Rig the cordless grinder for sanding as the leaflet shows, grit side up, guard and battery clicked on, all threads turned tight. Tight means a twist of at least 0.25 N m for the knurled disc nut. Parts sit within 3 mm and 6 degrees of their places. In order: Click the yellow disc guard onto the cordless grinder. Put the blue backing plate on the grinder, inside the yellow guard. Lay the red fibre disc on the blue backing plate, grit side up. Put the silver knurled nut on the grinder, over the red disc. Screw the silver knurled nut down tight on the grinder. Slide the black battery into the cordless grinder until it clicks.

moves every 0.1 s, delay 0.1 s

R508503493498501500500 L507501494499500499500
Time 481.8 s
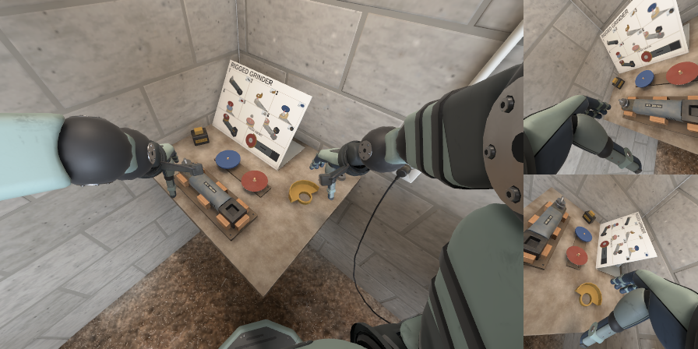C550 R536599328498600496476503597080t513490603i518589604m503590605r489590602e535506244 L447592325493600506524507403081t513511603i518411604m503410605r490410602e432510237 E488548

R522503493497501498500e499509535
R523506500498499499500e509507542
R526511513500497500500e516510554 L509502495498501500500
R534514528501495500500e517517567
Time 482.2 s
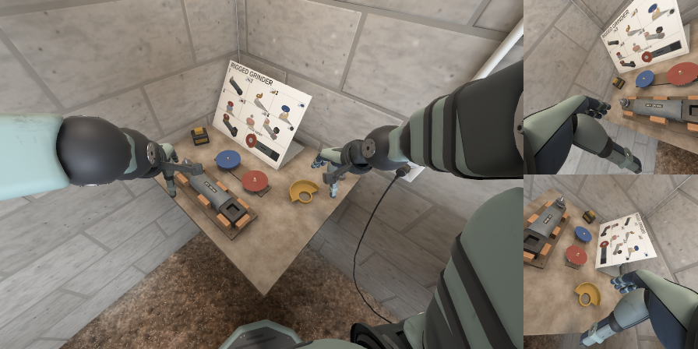C550 R542599330500600495476505597080t513490603i518589604m503590605r489590602e540505248 L450592324496600504523505403081t513511603i518411604m503410605r490410602e432510238 E488548

R540516537502494500500e514525573
R542516540503493499500
R536512532503493499500
R526507519502495499500
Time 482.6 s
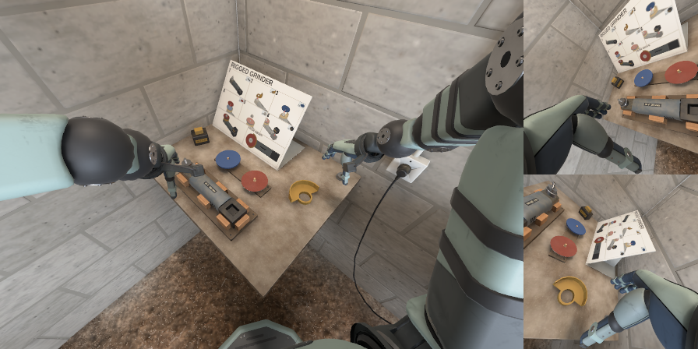C550 R555606345500600498467502594080t513490603i518589604m503590605r489590602e553508264 L450593324495600503523504403081t513511603i518411604m503410605r490410602e432510237 E488548

R515502506
R507501494500499499500
R503504487
hold
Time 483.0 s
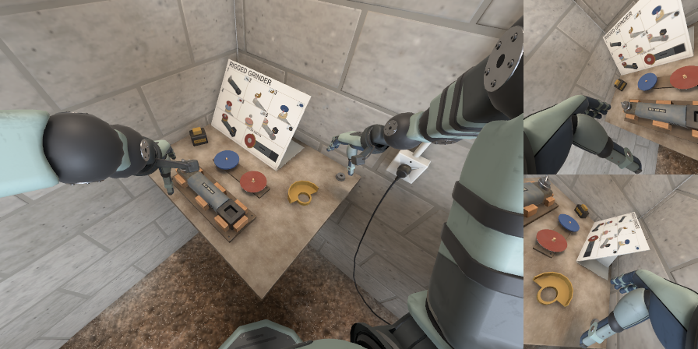C551 R558605350501600502463498593080t513490603i518589604m503590605r489590602e557511267 L448590324496600506524507403081t513511603i518411604m503410605r490410602e429510233 E488548

R504512483495501501500 L510512484495502501500
R506513484 L511513486 B502503503
L511510491496502501500 B507509511
R506506495 L508505495 B515519523
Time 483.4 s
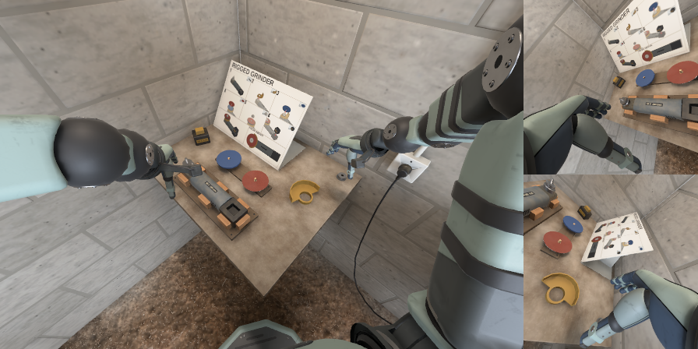C550 R559607349500600500464500593080t513490603i518589604m503590605r489590602e558511270 L450593324495600504523505403081t513511603i518411604m503410605r490410602e431510237 E488548

R502503498 L503503497 B523530534
B530540543
B535547550
R499502486 B537551559
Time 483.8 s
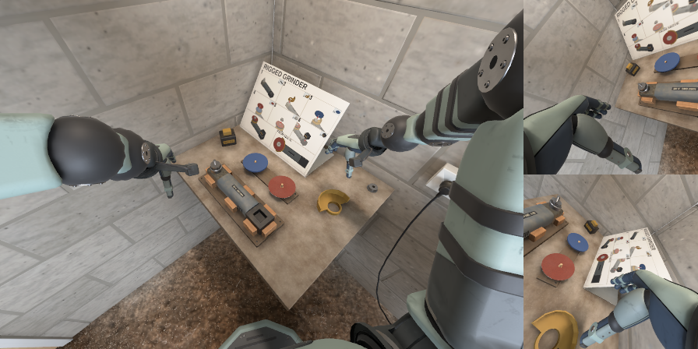C551 R557607349500600500464500593080t513490603i518589604m503590605r489590602e558511266 L447592324495600504523505403081t513511603i518411604m503410605r490410602e431510234 E488548

R501505486 L504506487 B536553567
R507507500 L509505500 B535556574
R517514533499500501500 L518504534499499501500 B540559573
R519527556497500502500 L517514559497499502500 B540551564
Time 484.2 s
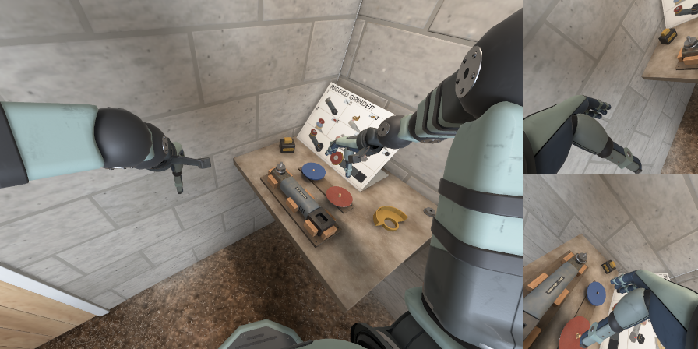C546 R563603365501600503464498593080t513490603i518589604m503590605r489590602e573517304 L454591339497600506522507403081t513511603i518411604m503410605r490410602e446514274 E488548

R502518543 B542538554
L477500506 B548520546
B543511539
B525513527
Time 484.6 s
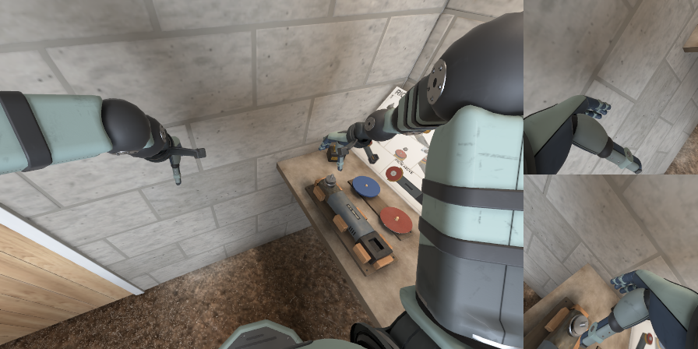C548 R555608367500600500464500593080t513490603i518589604m503590605r489590602e558520295 L446594341495600503523504403081t513511603i518411604m503410605r490410602e432516265 E488548

R505499497 B508510511
hold
hold
hold
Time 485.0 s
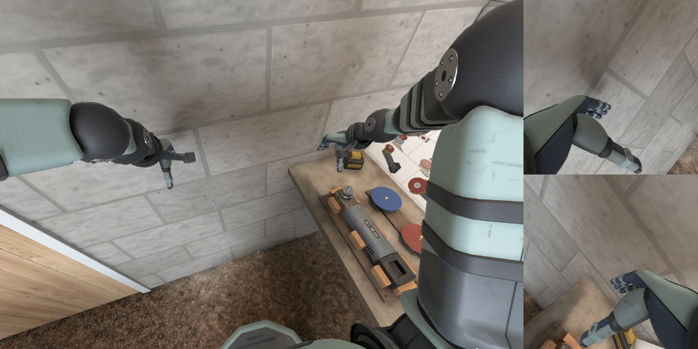C549 R551608360499600500464500593080t513490603i518589604m503590605r489590602e546515286 L442592335495600503523505403081t513511603i518411604m503410605r490410602e420514253 E488548

L497503502
L499506509499500500500
hold
L503499499
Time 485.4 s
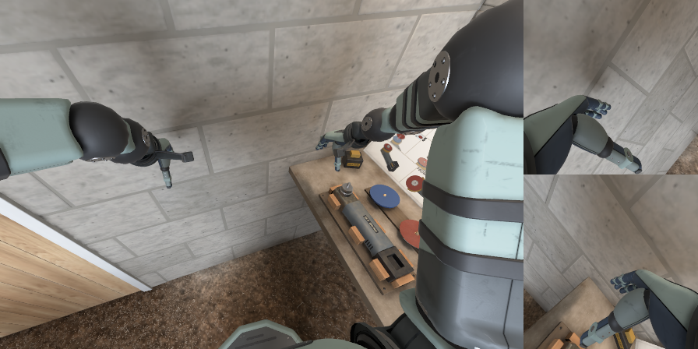C548 R551608362500600500464500593080t513490603i518589604m503590605r489590602e547516289 L441593337495600504523505403081t513511603i518411604m503410605r490410602e421515255 E488548

hold
hold
hold
E499500
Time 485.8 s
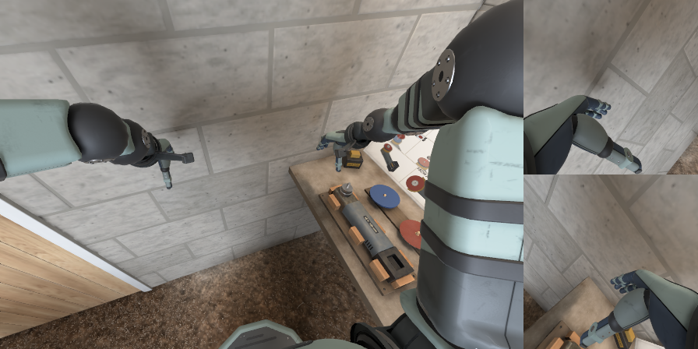C548 R551607362500600500464499593080t513490603i518589604m503590605r489590602e546515289 L442592336495600504523505403081t513511603i518411604m503410605r490410602e421514256 E488548

E484499
E457496
E422494
E392491
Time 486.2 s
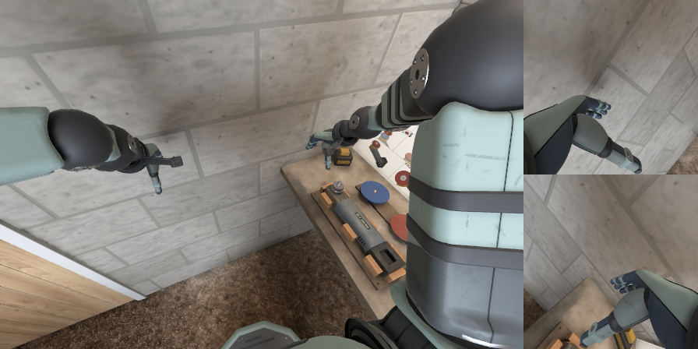C548 R539608366500600500456500590080t513490603i518589604m503590605r489590602e541516292 L432593330495600503532505405081t513511603i518411604m503410605r490410602e419515248 E482548

E375490
E375490
E392491
E425494
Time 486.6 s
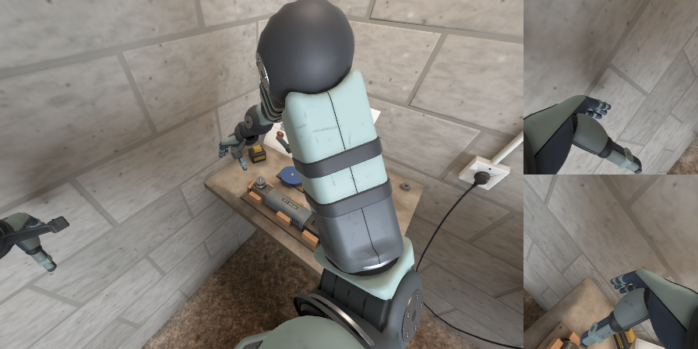C546 R469608367500600500418500557080t513490603i518589604m503590605r489590602e506517304 L392594285494600501574505432081t513511603i518411604m503410605r490410602e420515207 E454546

hold
hold
hold
hold
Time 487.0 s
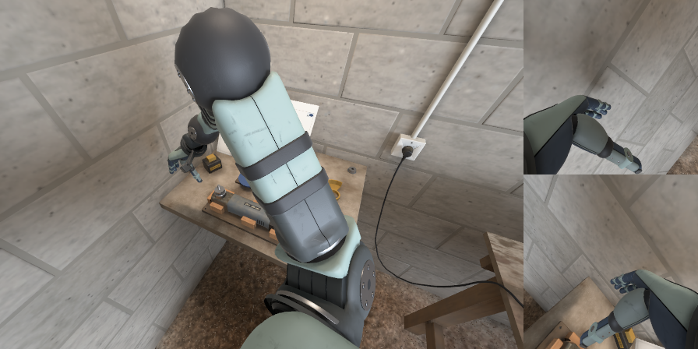C545 R442609358500600500408500540080t513490603i518589604m503590605r489590602e491517304 L383594263494600499585505448081t513511603i518411604m503410605r490410602e426516191 E443545

hold
R501499499
hold
Rt500499500i500502500
Rt500493497i500508496m500504498r500502499
Rt500486492i500515491m500512493r500508496
Rt499483489i500519487m500517489r500515490
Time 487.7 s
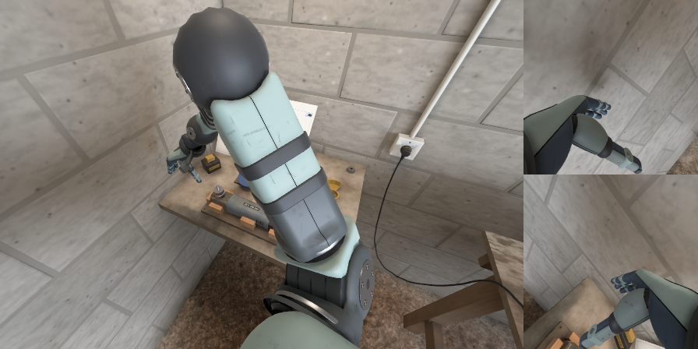C545 R442609358500600500408500540080t513486602i518592603m503592604r489591602e491517304 L383594263494600499585505448081t513511603i518411604m503410605r490410602e426516191 E442545

Rt499486489i500518487m500516489r500516489
Rt500492492i500508492m500510492r500510492
Ri500503496r500508494
Rm500502498
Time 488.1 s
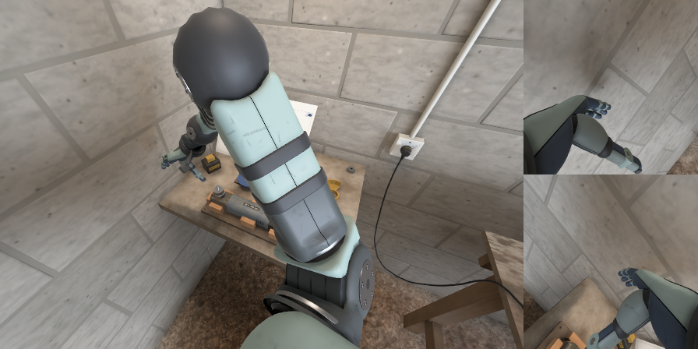C545 R442609358500600500408500540080t512470590i518610591m503609592r489607591e491517304 L383594263494600499585505448081t513511603i518411604m503410605r490410602e426516191 E442545

Ri500499501m500499500r500501500
R506500500500504500500t500503504i500495505m500496504r500494504
R514500501500510500500t500507507i500491507m500492507r500490507
R527501504499520501500t500510508i500493505m500490508r500494504
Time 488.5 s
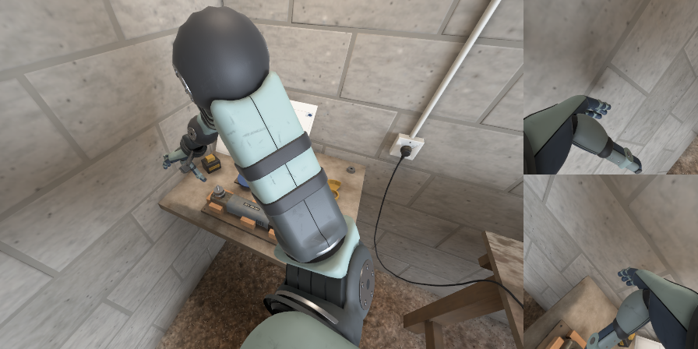C545 R444609359500600500410500544080t512471591i518607593m503608593r489607591e491517303 L383594263494600499585505448081t513511603i518411604m503410605r490410602e426516191 E442545

R541503506498531501500i500493505m500494504r500495504
R551504508498538501500t500503502i500498501m500499500r500497503
R555505509498541500500t500508503i500490504m500495500r500497502
R556505510498542500500t500495496i500498501m500498501
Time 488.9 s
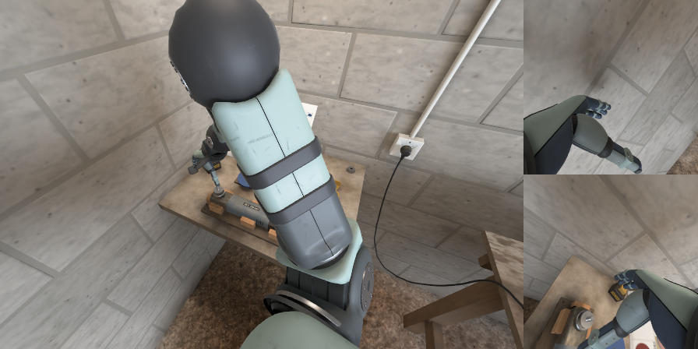C545 R461610362498600498438500579080t513479598i518600598m503601598r489601596e493513298 L383594263494600499585505448081t513511603i518411604m503410605r490410602e426516191 E442545

R556505510498543500500t500498498
R556504510499543501500t500504502i500501500m500501500
R556504510499543501500t501525508i500487504m500494501
R556505510498542501500t500499499i500501499m500500501
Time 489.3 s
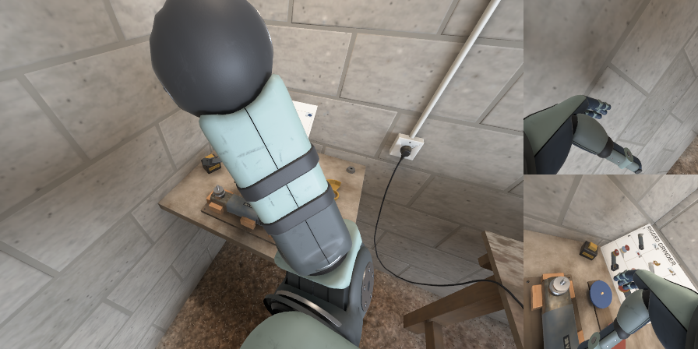C545 R484612366495600498496502600080t513482599i518597600m503599599r489599597e491513293 L383594263494600499585505448081t513511603i518411604m503410605r490410602e426516191 E442545

R556505510498542500500t500499500i500501500m500500501e491509512
R556505510498543500500t500489496i500508497m500503500e493509517
R555504510498543501500e498509522
R556505509498543501500
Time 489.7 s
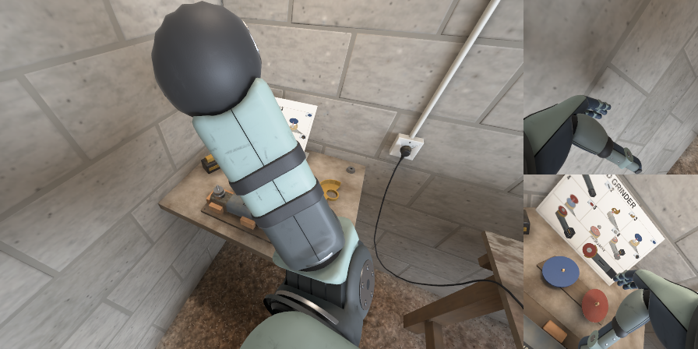C545 R507615371493600499554505584080t513483599i518597599m503598600r489599597e489516298 L383594263494600499585505448081t513511603i518411604m503410605r490410602e426516191 E442545

R556505509498542501500t500498499
R557505510498542501500
R556504510498542501500
R556504510498542500500
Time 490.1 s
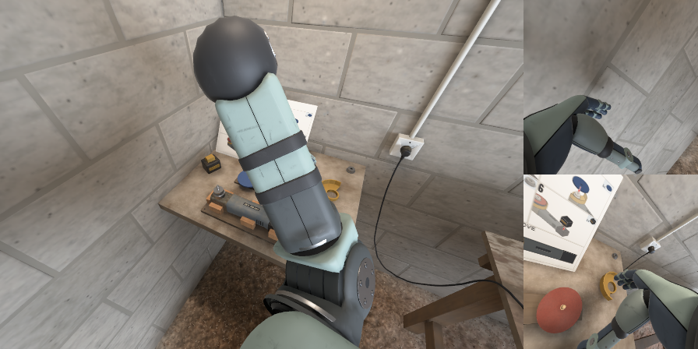C545 R530617375491600501593508537080t513480598i518598599m503599600r489599597e493519311 L383594263494600499585505448081t513511603i518411604m503410605r490410602e426516191 E442545

R556504509498542500500
R555507509498542500500
R554510508499541501500
R547518507499535501500
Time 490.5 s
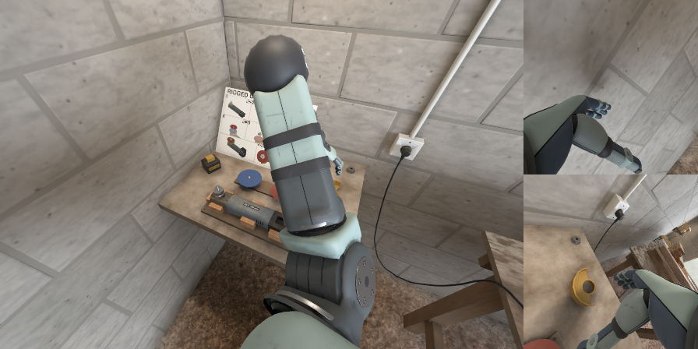C545 R553620379492600504597509477080t513480598i518598599m503599600r489599597e505526326 L383594263494600499585505448081t513511603i518411604m503410605r490410602e426516191 E442545

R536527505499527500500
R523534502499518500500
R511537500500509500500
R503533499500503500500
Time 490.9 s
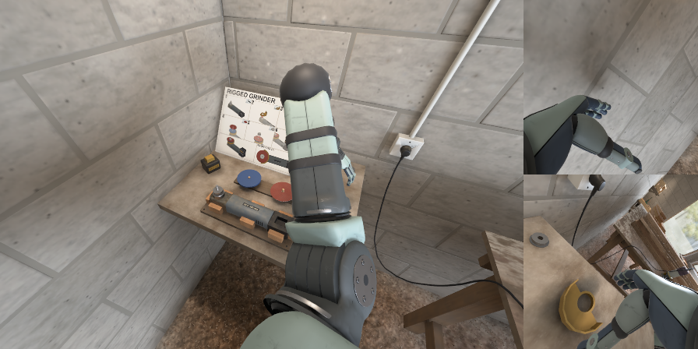C545 R566632381492600505582509444080t513480598i518598599m503599600r489599597e519538339 L383594262494600499585505448081t513511603i518411604m503410605r490410602e425516191 E442545

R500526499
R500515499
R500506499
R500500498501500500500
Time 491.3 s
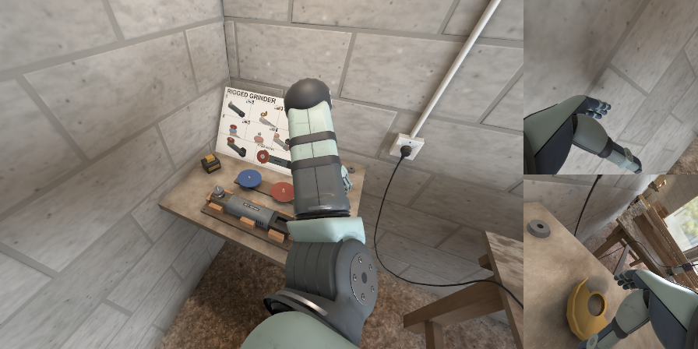C545 R567641381493600505582509443080t513480598i518598599m503599600r489599597e522545343 L383594262494600499585505448081t513511603i518411604m503410605r490410602e425516191 E442545

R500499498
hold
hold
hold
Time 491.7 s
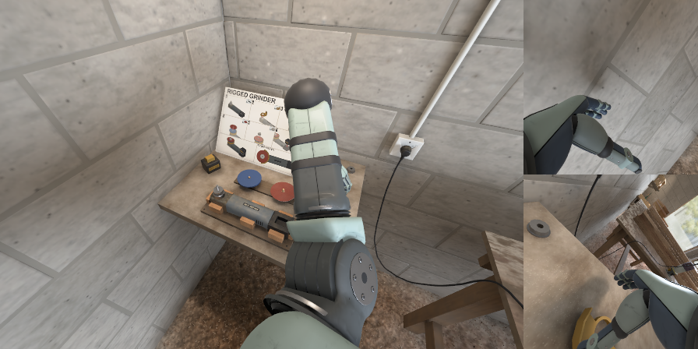C545 R567642381493600506582509443080t513480598i518598599m503599600r489599597e522545343 L383594263494600499585505448081t513511603i518411604m503410605r490410602e425516191 E442545

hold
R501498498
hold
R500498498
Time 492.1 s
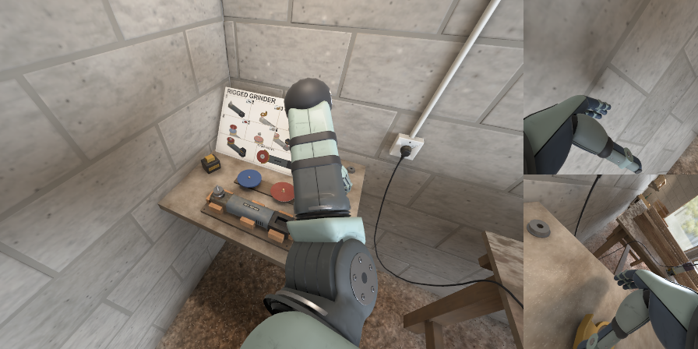C545 R567641381493600506582509443080t513480598i518598599m503599600r489599597e522545343 L383594263494600499585505448081t513511603i518411604m503410605r490410602e425516191 E442545

R500499498
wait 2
R500494499
R500486499
R500475498
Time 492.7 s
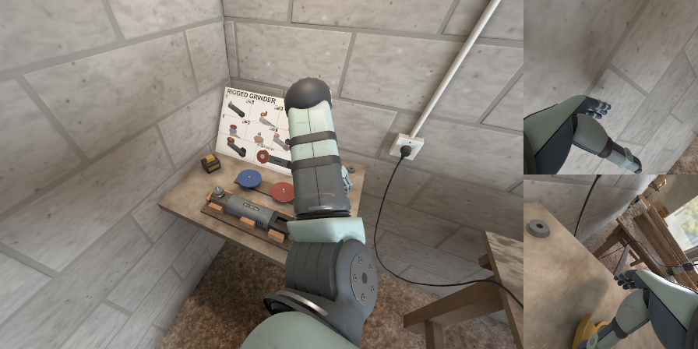C545 R567641381493600505582509443080t513480598i518598599m503599600r489599597e522545342 L383594263494600499585505448081t513511603i518411604m503410605r490410602e425516191 E442545

R500465498
R499460497500501500500
R496459497500503500500
R482469491500511500500
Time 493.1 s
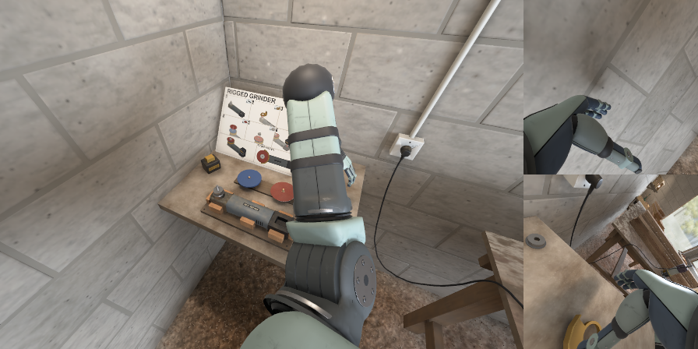C545 R566628381493600506581509443080t513480598i518598599m503599600r489599597e520537338 L383594262494600499585505448081t513511603i518411604m503410605r490410602e425516191 E442545

R462485482500523500500
R459506481500524500500
R474524488500515500500
R491536495499507500500
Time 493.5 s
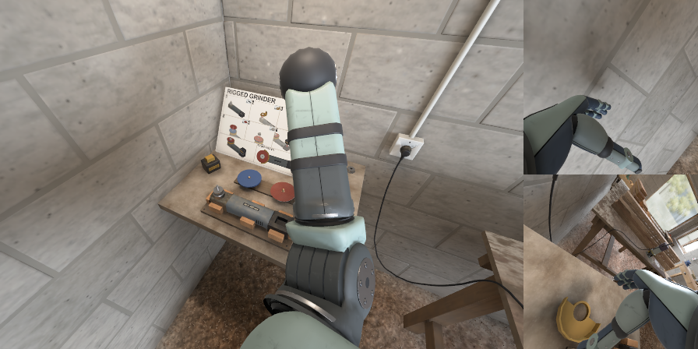C545 R554621376494600508565510424080t513480598i518598599m503599600r489599597e519531334 L383594263494600499585505448081t513511603i518411604m503410605r490410602e425516191 E442545

R499540498
R501535499e502521513
R500526498e500516509
R499515498
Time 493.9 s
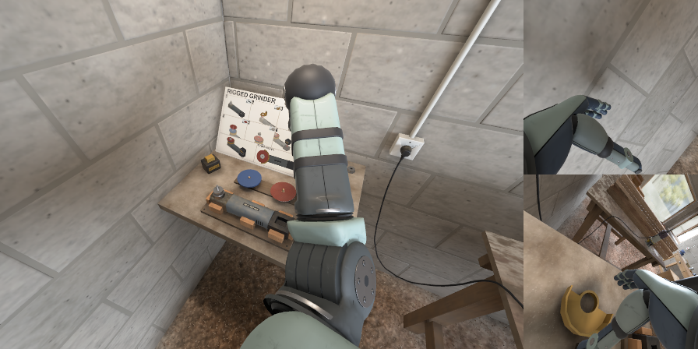C545 R552637375495600507560508420080t513480598i518598599m503599600r489599597e521539339 L383594263494600499585505448081t513511603i518411604m503410605r490410602e425516191 E442545

R499506498
hold
hold
hold
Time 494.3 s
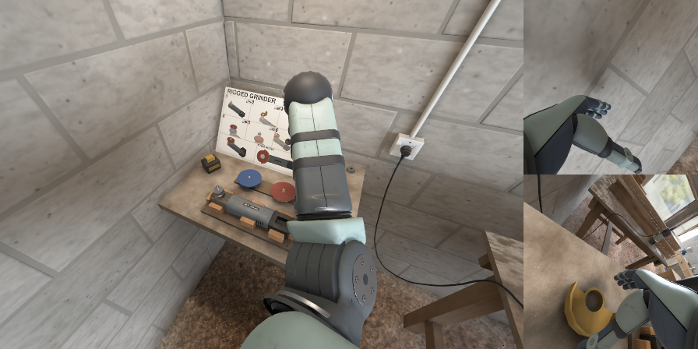C545 R552641375495600507560509421080t513480598i518598599m503599600r489599597e521542341 L383594262494600499585505448081t513511603i518411604m503410605r490410602e425516191 E442545

hold
hold
R501506498
R501515498
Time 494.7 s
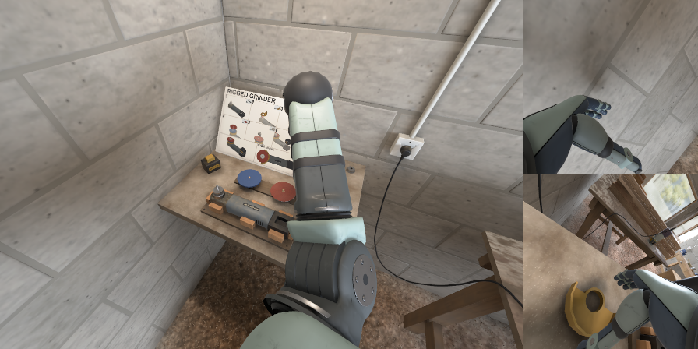C545 R552641375495600507560509421080t513480598i518598599m503599600r489599597e521542341 L383594263494600499585505448081t513511603i518411604m503410605r490410602e425516191 E442545

R501522499
R500525499
R500521499
R500514498501500501500
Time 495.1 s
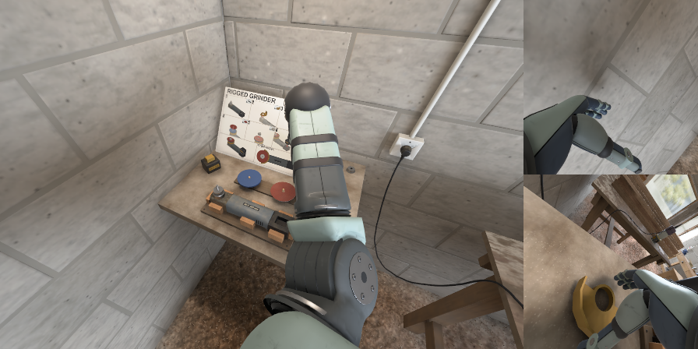C545 R552651375495600507560509421080t513480598i518598599m503599600r489599597e522548344 L383594263494600499585505448081t513511603i518411604m503410605r490410602e425516191 E442545

R500506499
R500501498
hold
hold
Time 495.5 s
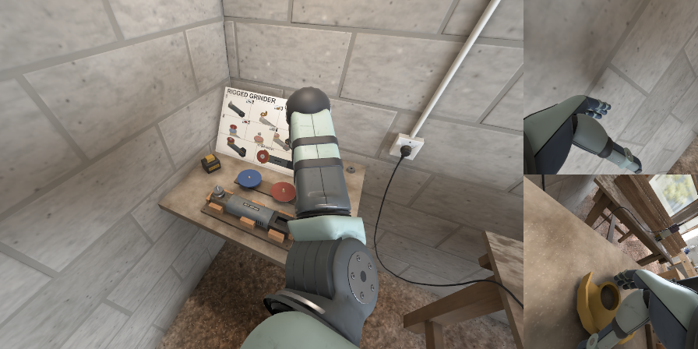C545 R552654375494600508560510421080t513480598i518598599m503599600r489599597e523550345 L383594262494600499585505448081t513511603i518411604m503410605r490410602e425516191 E442545

hold
Rt500503502i500497502m500496502r500497502
Rt500504503i500496503m500495503r500496503
Ri500495503m500495503r500496503
Ri500494503m500495503r500495503
Rt500503501i500494503m500495502r500494503
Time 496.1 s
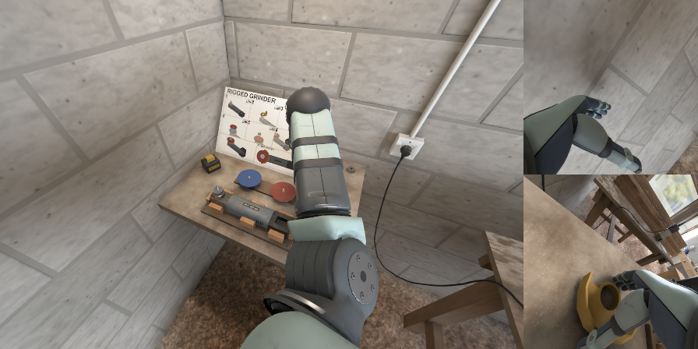C545 R552653375494600508560510421080t513483600i518595601m503594603r490596599e523550345 L383594263494600499585505448081t513511603i518411604m503410605r490410602e425516191 E442545

Rt500502501m500495502r500494502
Ri500496502m500495501r500495501
Ri500496501r500496500
Rm500495500r500494500
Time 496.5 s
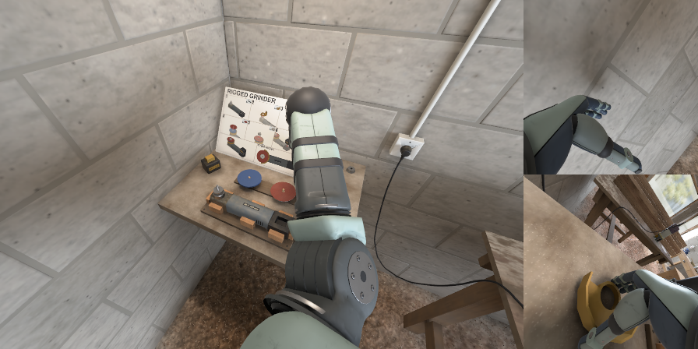C545 R552653375494600508560510421080t513485601i517589604m503589605r490589602e523550345 L383594263494600499585505448081t513511603i518411604m503410605r490410602e425516191 E442545

Rt500503501i500502500m500499500r500496500
Rt500511503i500499500m500498500
Rt500519504i500493502m500496501
Rt500521504i500489503m500492501
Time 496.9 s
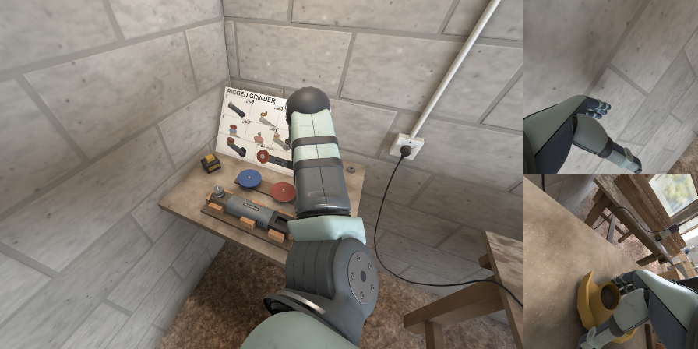C545 R552653375494600508560510421080t513487602i518588604m503588605r490584602e523550345 L383594263494600499585505448081t513511603i518411604m503410605r490410602e425516191 E442545

Ri500489503m500490501
Rt499519504i499484504m501485501r500497500
Rm501485500r500496500
Rr500496501
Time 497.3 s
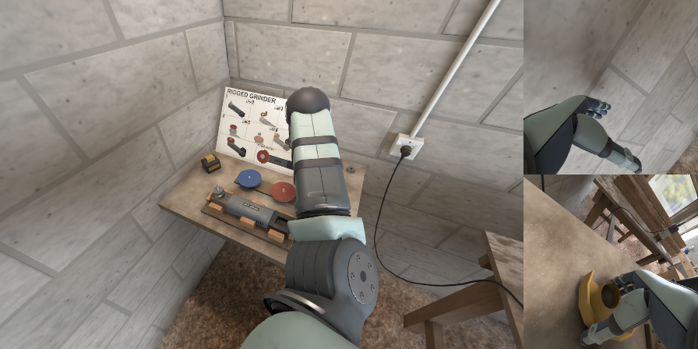C545 R552653375495600508560509421080t513490603i518588605m503588605r490583602e523550345 L383594263494600499585505448081t513511603i518411604m503410605r490410602e425516191 E442545

Rt500524504i499485503m501487500
hold
Rt500512504i499493502m500494501r500499500
Rt500499500i500501500m500501500r500500499
Rt500498500r500501499
Ri500501500m500501500r500502500
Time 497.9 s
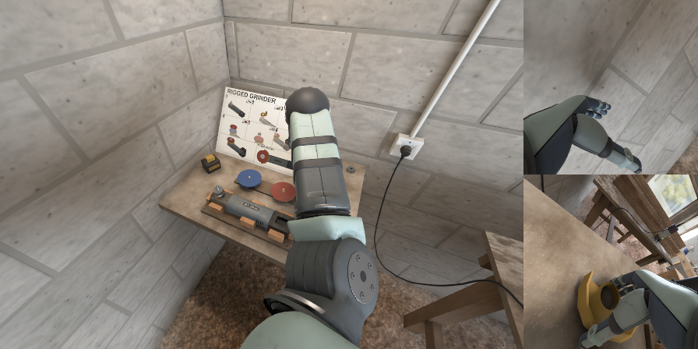C545 R552653375495600507560509421080t513487602i518587605m503588605r489581602e523550345 L383594263494600499585505448081t513511603i518411604m503410605r490410602e425516191 E442545

Rt500500499i500501500m500501500
Rt500499499m500501500r500502500
Rt500495497i500505497m500505498r500505500
Rt500493496i500509495m500511495r500512497
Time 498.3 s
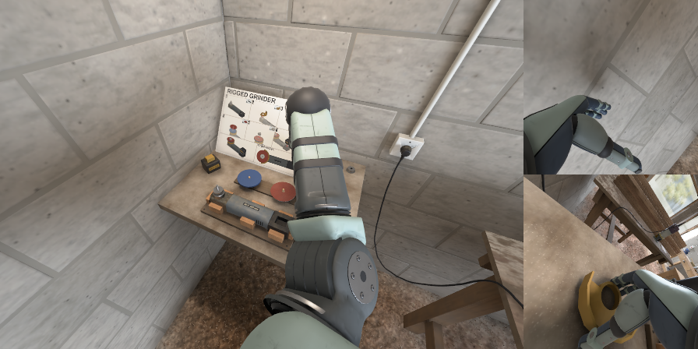C545 R552653375494600508560510421080t513486601i518589604m503589605r489584602e523550345 L383594263494600499585505448081t513511603i518411604m503410605r490410602e425516191 E442545

Ri500509495m501510495r500514495
Rt500498499m501505497
hold
hold
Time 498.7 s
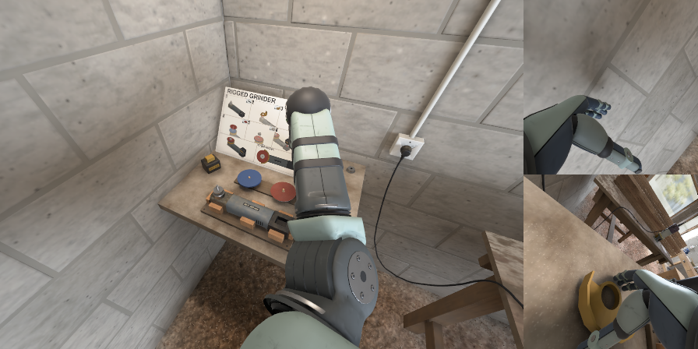C545 R552653375494600508560510421080t513479598i518598599m503599600r489597598e523550345 L383594263494600499585505448081t513511603i518411604m503410605r490410602e425516191 E442545

R501499498500501499500
R501499497500503499500
R500499497
hold
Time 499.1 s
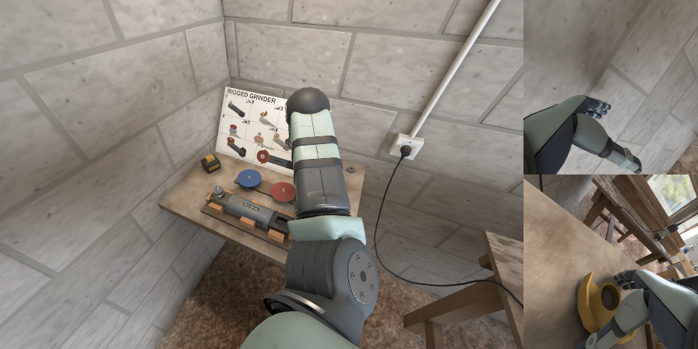C545 R552653374495600508559509420080t513480598i518599599m504599600r489599597e523550345 L383594263494600499585505448081t513511603i518411604m503410605r490410602e425516191 E442545

hold
hold
Rt500504502i499495503m500496502r501496502
Rt500505503i499493504m500495503r501495503
Ri500493504m500495503r500495503
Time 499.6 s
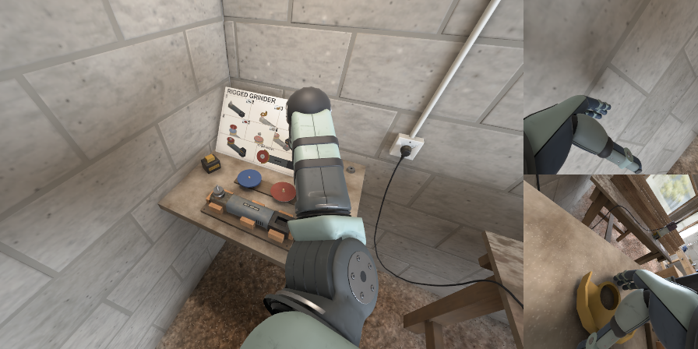C545 R552653374495600508558509419080t513481599i518596600m504597601r489597598e523550345 L383594263494600499585505448081t513511603i518411604m503410605r490410602e425516191 E442545

Ri500493503m500495503r500496503
Rt500504502i500494503m500495503r500495502
Ri500495502m500495502r500494502
Rt500503501m500494501r500494501
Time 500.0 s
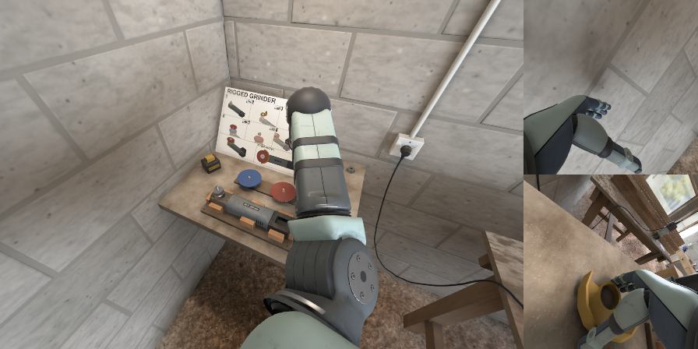C545 R552653374495600508558509419080t513485601i518589604m504591605r490591602e523550345 L383594263494600499585505448081t513511603i518411604m503410605r490410602e425516191 E442545

Ri500502499m500494500r500495500
Rt500503501i500501500m500501500r500496500
Rt500511503i500496501m499500500
Rt500518505i500491503m500497501
Rt500522504i499487503m500493501
